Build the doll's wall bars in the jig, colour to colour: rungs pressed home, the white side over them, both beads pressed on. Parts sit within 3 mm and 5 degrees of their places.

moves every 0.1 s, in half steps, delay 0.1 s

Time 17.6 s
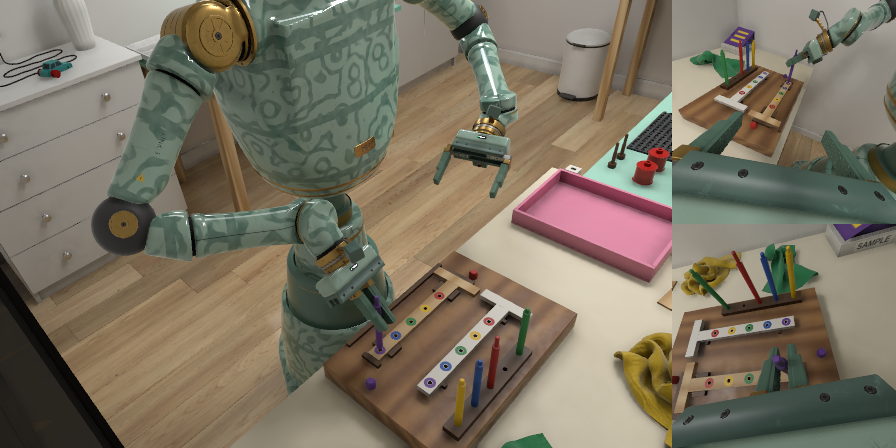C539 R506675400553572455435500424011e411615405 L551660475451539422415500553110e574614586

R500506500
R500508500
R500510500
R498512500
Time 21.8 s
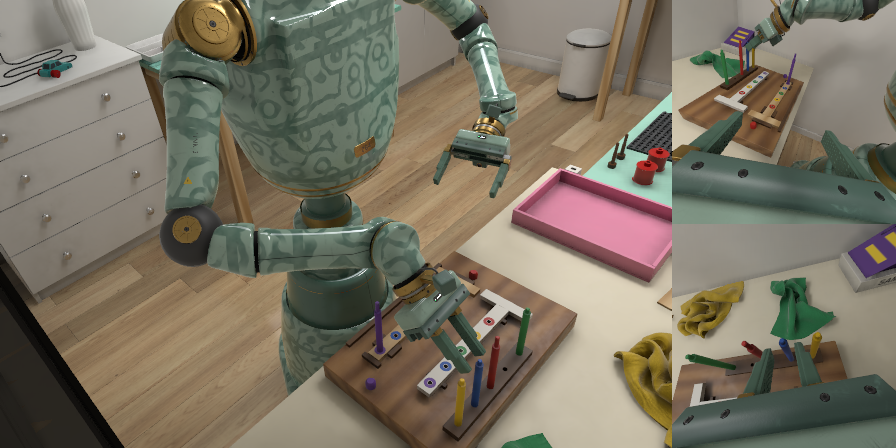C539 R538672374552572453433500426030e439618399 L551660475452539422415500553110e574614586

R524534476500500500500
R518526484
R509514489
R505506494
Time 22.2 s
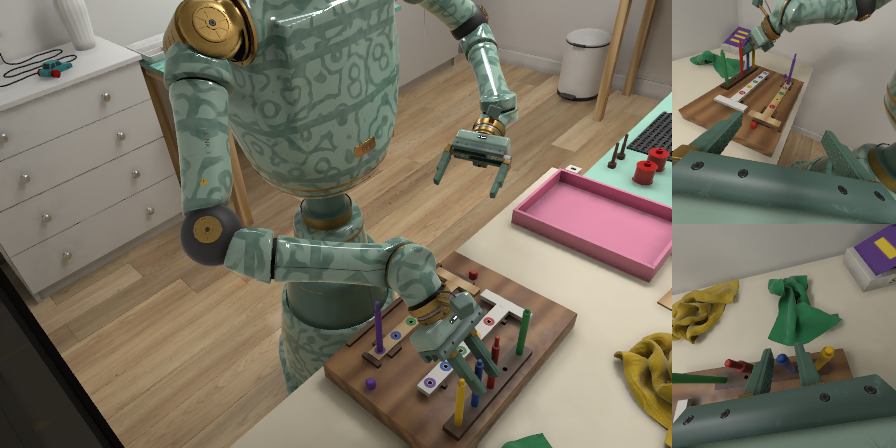C539 R542678370552572453433500426030e444619400 L551660475451539422415500553110e574614586

hold
hold
R500498500500500500470
hold
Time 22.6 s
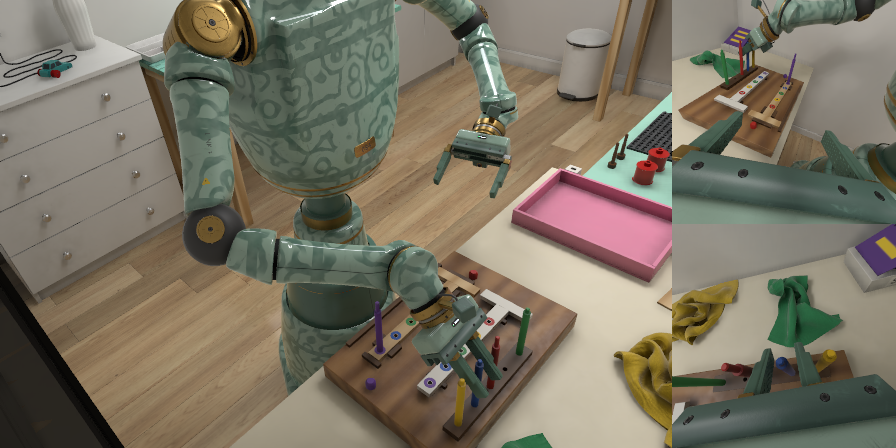C539 R542679370552572453433500426028e445619400 L551660475451539422415500553110e574614586

hold
hold
R500496502
R500486502
R498470500
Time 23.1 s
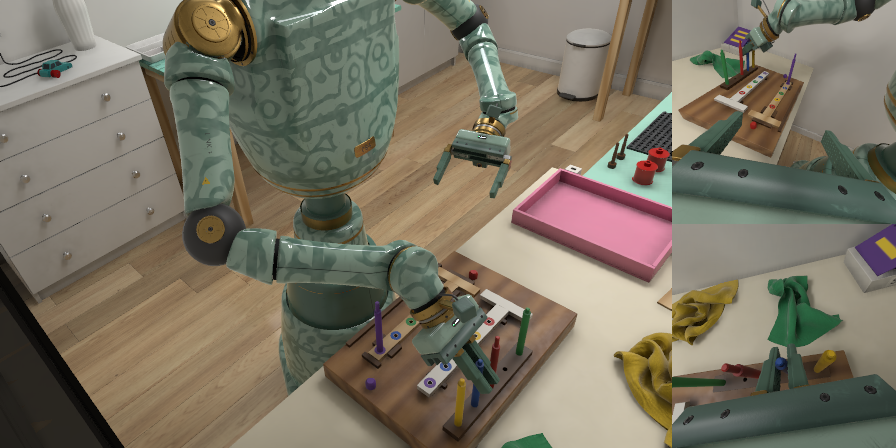C539 R542678370552572453433500426011e444618400 L551660475451539422415500553110e574614586

R498444502
R493428509
R475436532
R456458558
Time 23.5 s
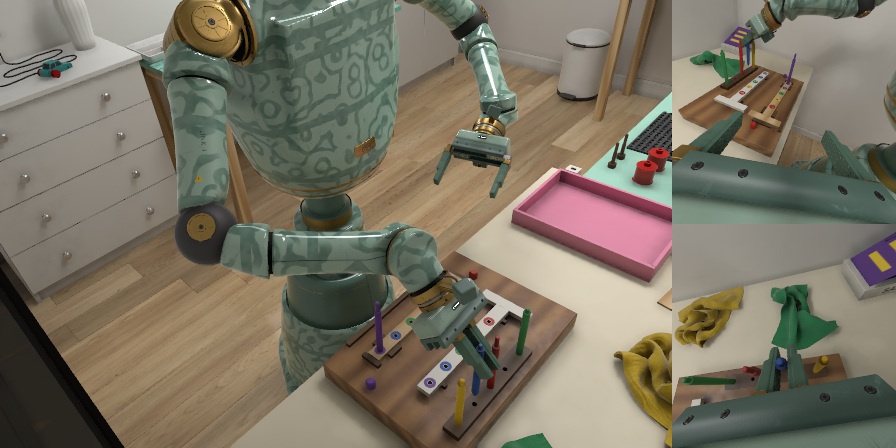C539 R541666371552572453433500426011e440615397 L551660475451539422415500553110e574614586

R442480575
R438496580
R435504584
R437506584
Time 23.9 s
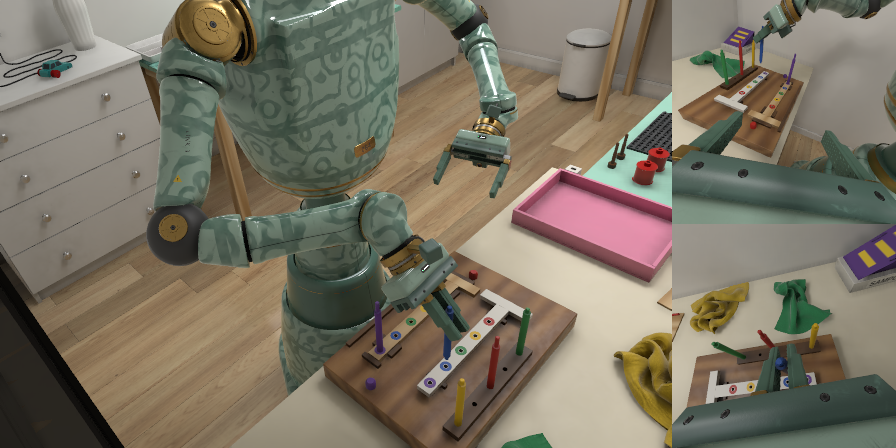C539 R529662386552572454433500426011e429616399 L551660475451539422415500553110e574614586

R437508584
R440512579
R454530562
R468546541
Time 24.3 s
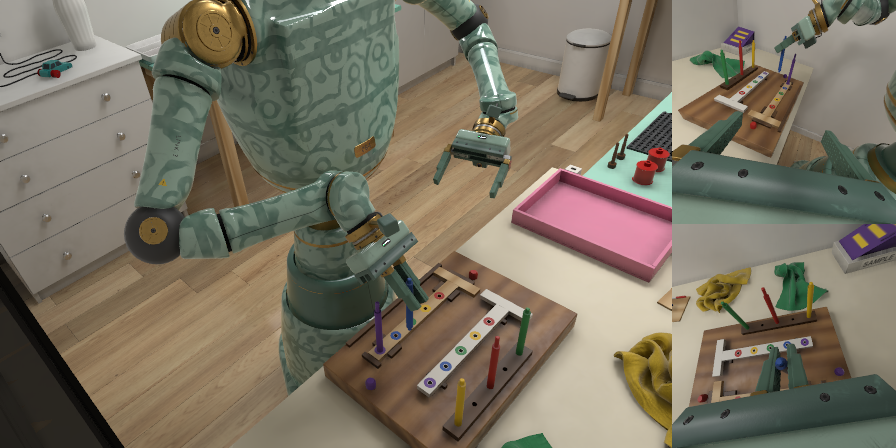C539 R517664403552572454433500426011e420619405 L551660475451539422415500553110e574614586

R484548521
R495540510
R500526502500500500500
R500514502
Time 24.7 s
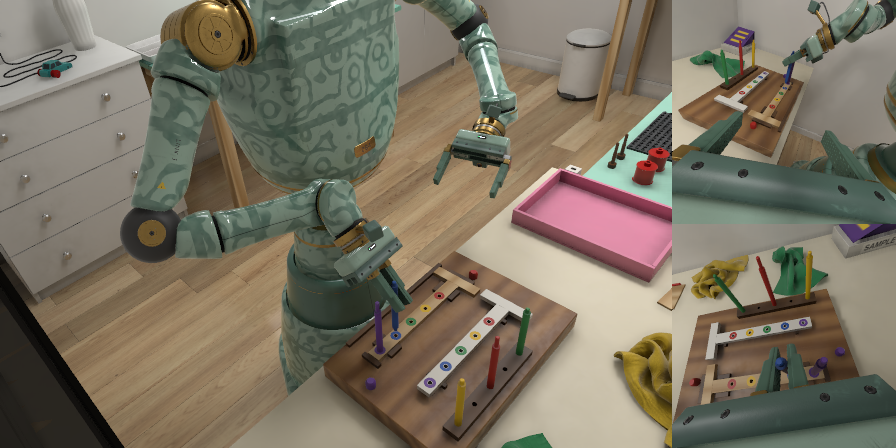C539 R514673407551572453433500426011e419622407 L551660475451539422415500553110e574614586

R498508500
R500504500
R500502500
hold
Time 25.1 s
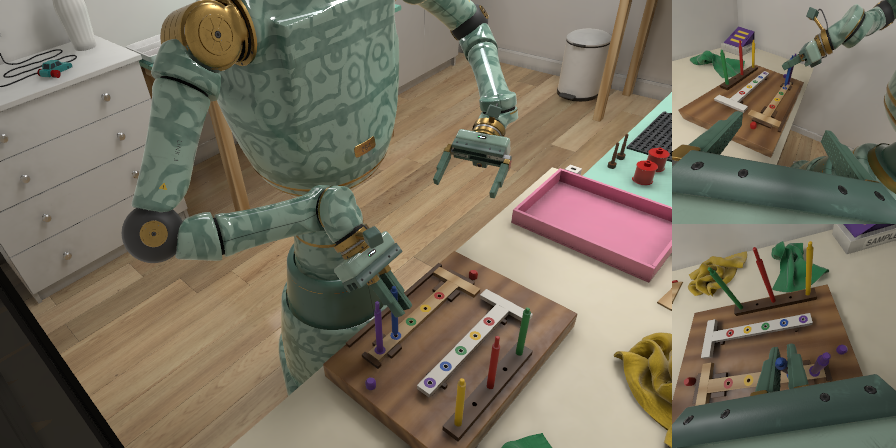C539 R514675407551572453433500426011e419622408 L551660475451539422415500553110e574614586

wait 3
R500502502
R502504504
R502508504
R500508502
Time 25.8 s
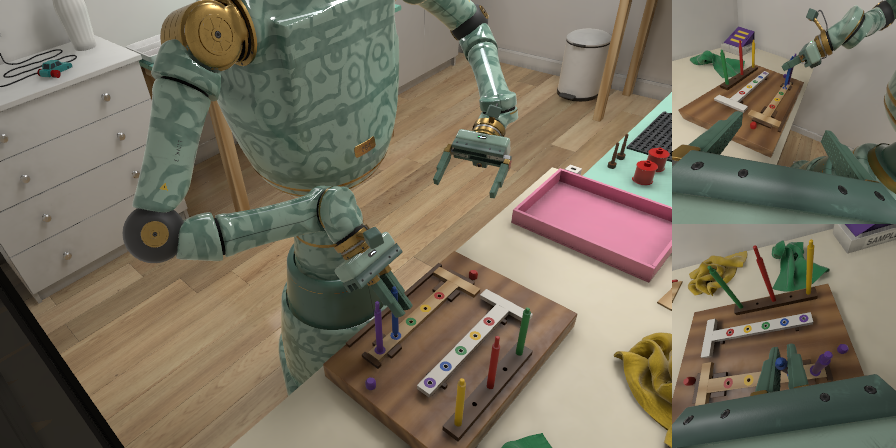C539 R514675408552572453433500426011e419622408 L551660475451539422415500553110e574614586

R498510500
R498512500
R498516500
R498524500500500500500 L500500500
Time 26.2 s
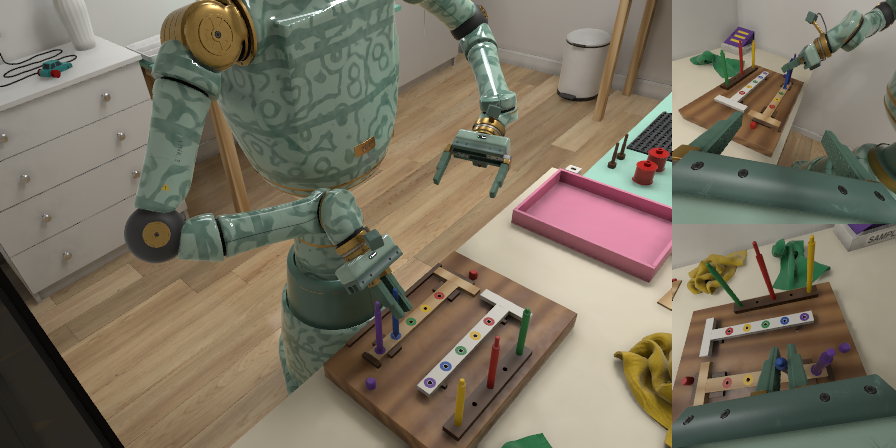C539 R514677408552572453433500426011e419623408 L551660475451539421415500553110e574614586

R500530498
R498532498
R498530498
hold
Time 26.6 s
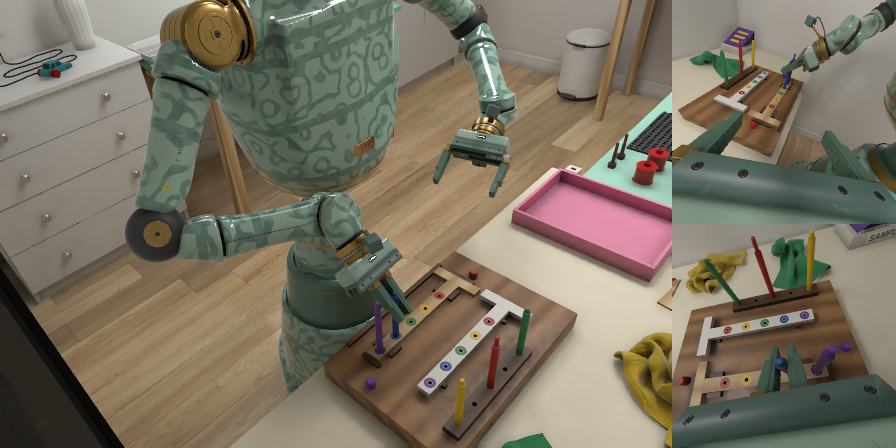C539 R514679408552571453433500426011e419623409 L551660475452538421415500553110e574614586

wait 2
R498524500504500502500
R498512498
R498502500504500502516
R498500500
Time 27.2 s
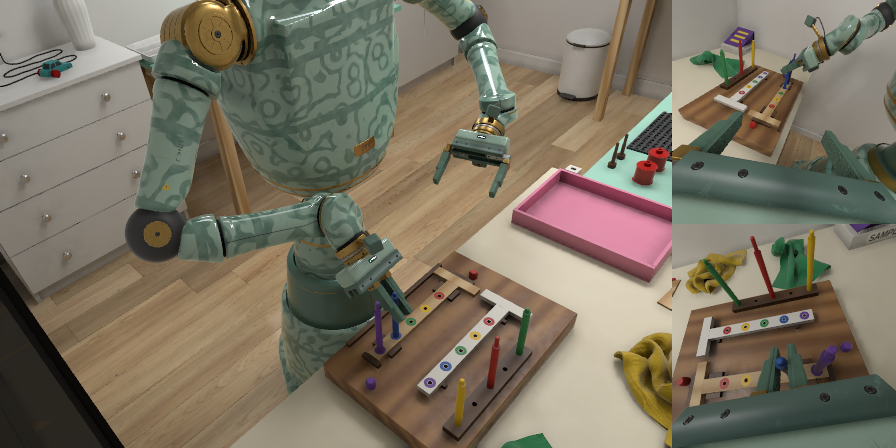C539 R514679407552572453433501426011e419623408 L551660475451539421415500552110e574614586

hold
hold
hold
hold
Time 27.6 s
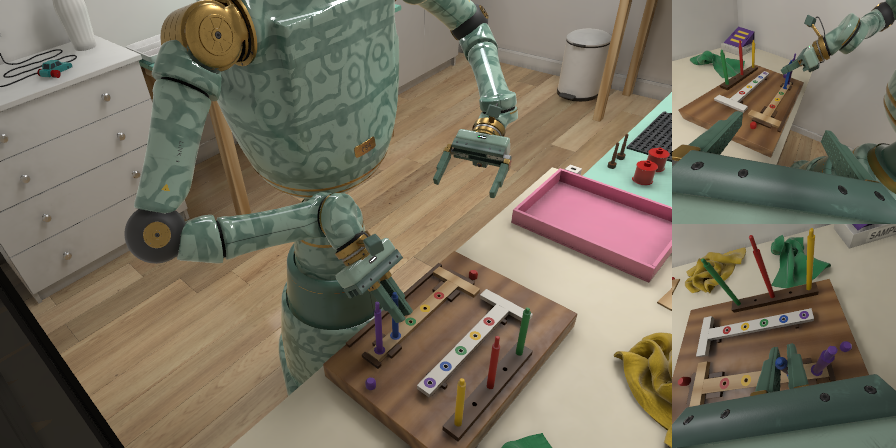C539 R514679407552572454433501426027e419623408 L551660475451539422415500553110e574614586

R500496500
R500482500
R500466500
R504440498
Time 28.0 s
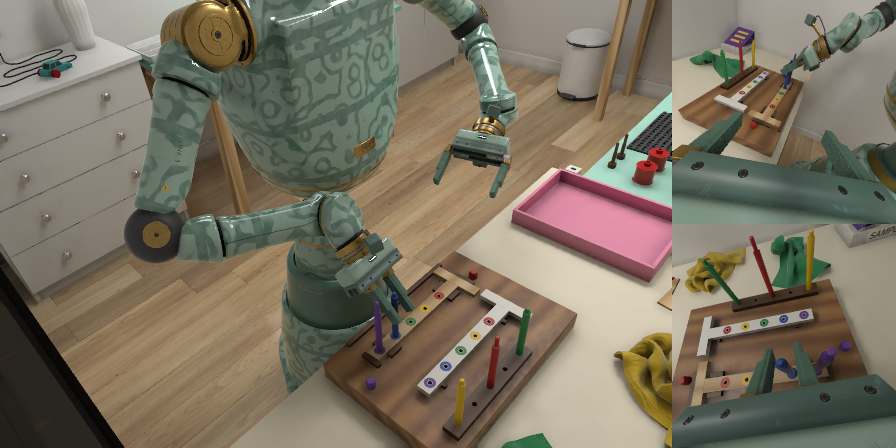C539 R514676407551572454433501426027e419622408 L551660475451539422415500553110e574614586

R512422499
R544430498498498500500
R579454498498494498503
R603478496498494498500
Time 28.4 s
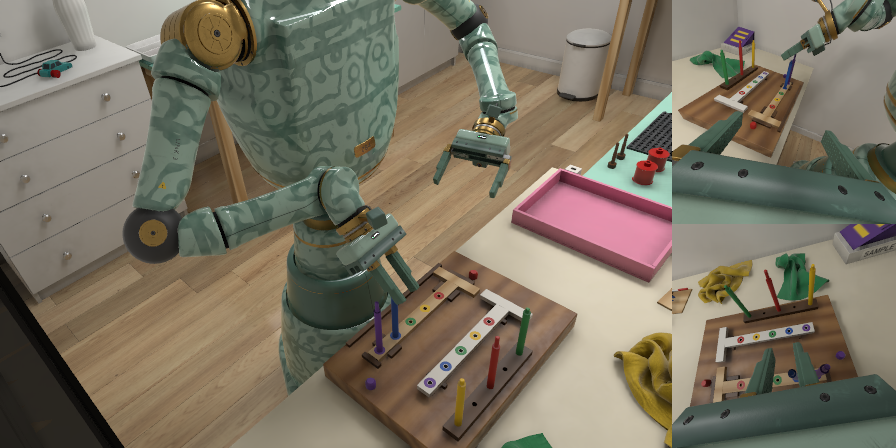C539 R520663407552572454434501425027e426622406 L551660475452539422415500553110e574614586

R609494495498494498500
R611500495498492498500
R607504492498492498500
R596518485
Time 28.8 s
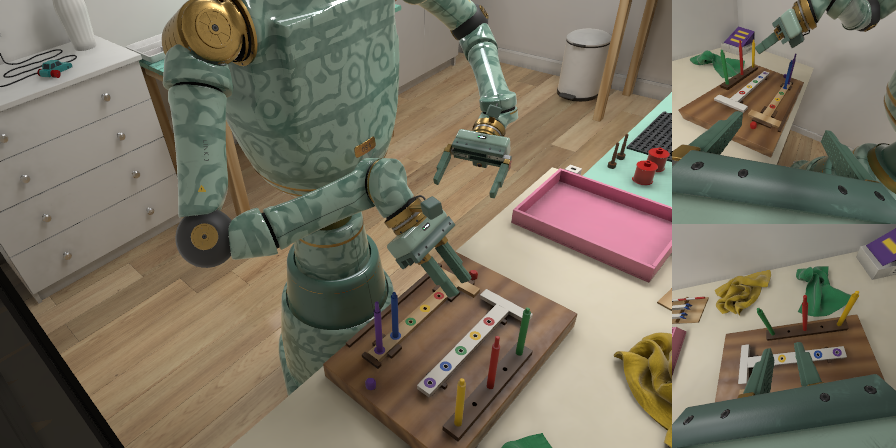C539 R543661406556571456438500422030e446625407 L551660475452539422415500552110e574614586

R583532478500496498500
R555532475
R528524481
R509516489
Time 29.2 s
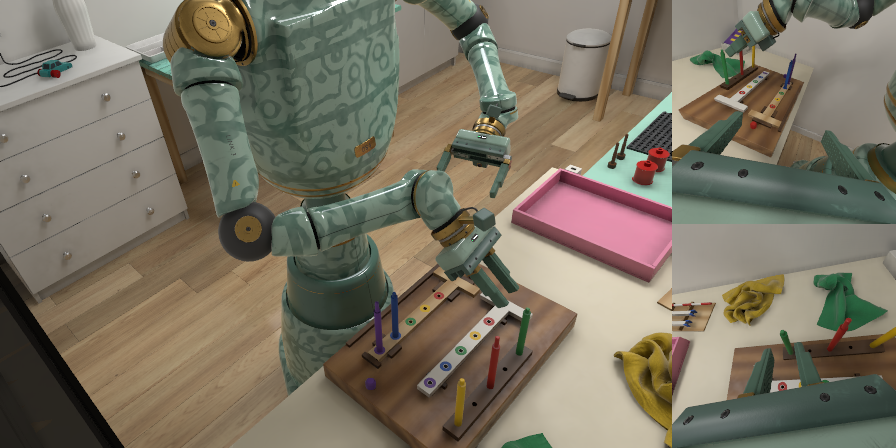C539 R558667401557570457439501421030e457624408 L551660475451539422415500552110e574614586

R504508496
R502502498
hold
hold
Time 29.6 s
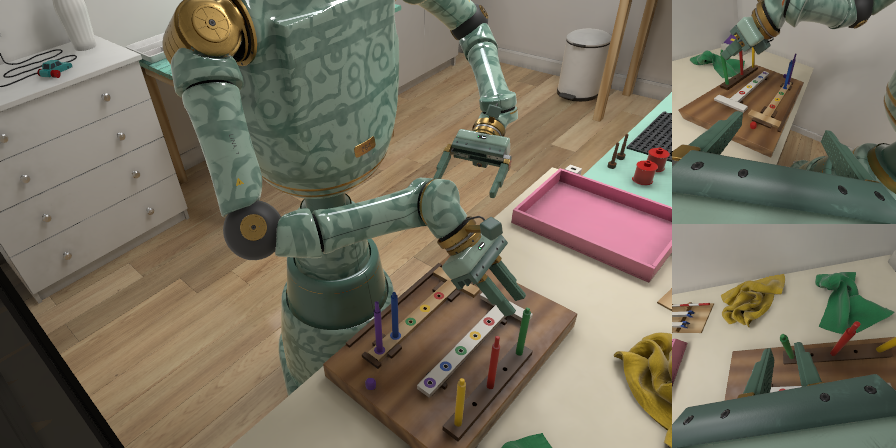C539 R559669400557570457439501421030e457624408 L551660475451539422415500553110e574614586

hold
hold
R507508495
R515516487
R524528478498498500500
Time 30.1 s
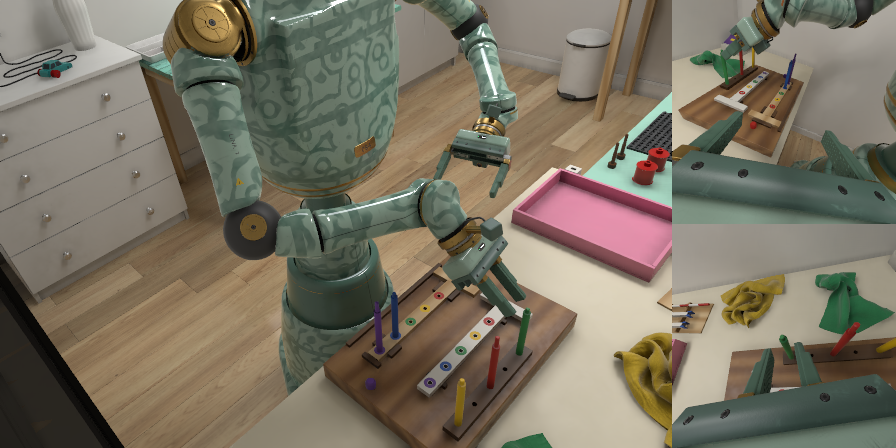C539 R560670400557570457439501421030e459624408 L551660475451539422415500553110e574614586

R531536473
R528534477
R520524484
R511514493
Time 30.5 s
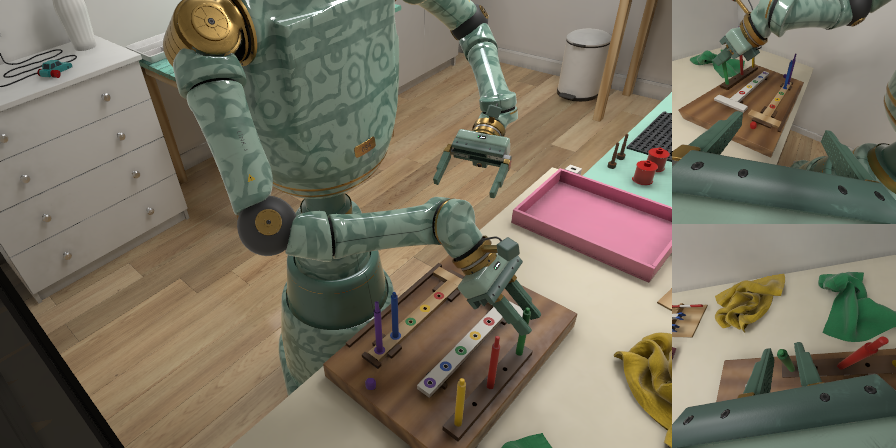C539 R566677395558569457440500420030e464623409 L551660475451539422415500552110e574614586

R504506496
hold
R500500500
R500500500500500502470
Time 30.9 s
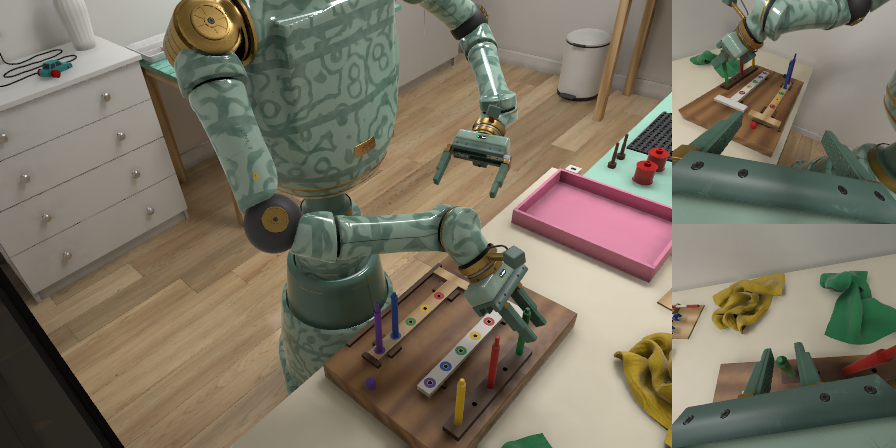C539 R567678394558569457440500420030e465623409 L551660475451539422415500553110e574614586

hold
R500498500500500500500
hold
hold
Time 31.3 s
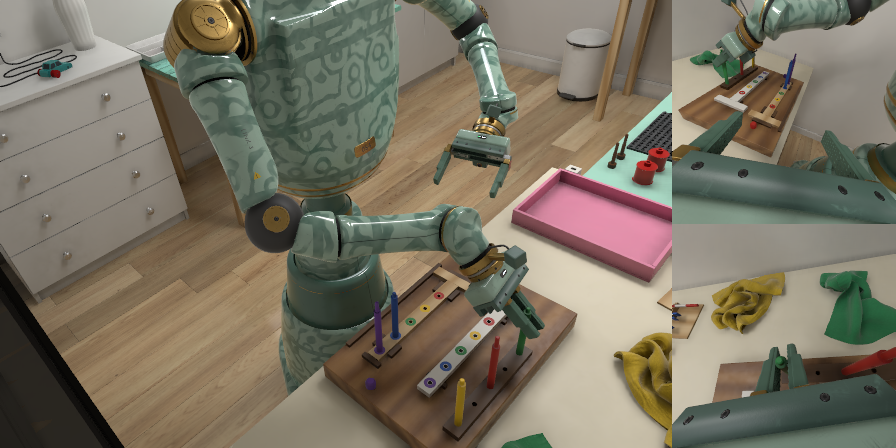C539 R567678394557570457440500420011e465623409 L551660475451539422415500553110e574614586

R500486502
R498466502
R496440502
R487426505
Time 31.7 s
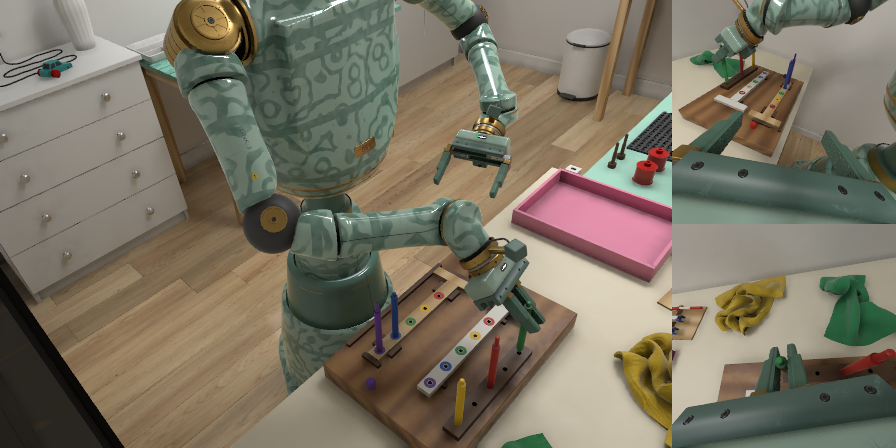C539 R566671394557570457440500420011e464622408 L551660475451539422415500553110e574614586

R458438518
R429462531
R410484541
R403498545
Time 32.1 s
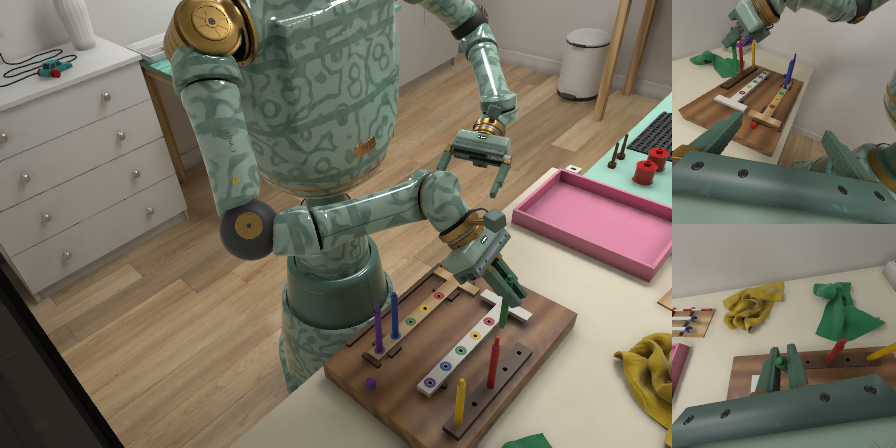C539 R554662400557570457440500420011e452622404 L551660475451539422415500553110e574614586

R401504547
R401506547
R403508547
R407514545
